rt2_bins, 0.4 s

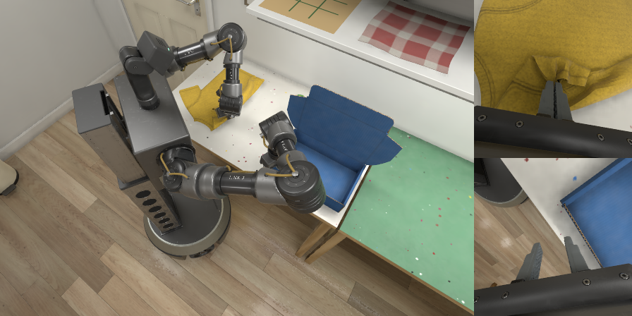R 401 -271 136, 0 0 -100, 98 17 0, 37. L 362 170 26, -2 60 -80, 100 3 0, 2. Base. Camera 84 -675 1060, 19 47 -86, 92 -39 -1

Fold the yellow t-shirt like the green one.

0 128 128 128 128 128 128 169 128 131 129 97 128 128 255 128 128 128
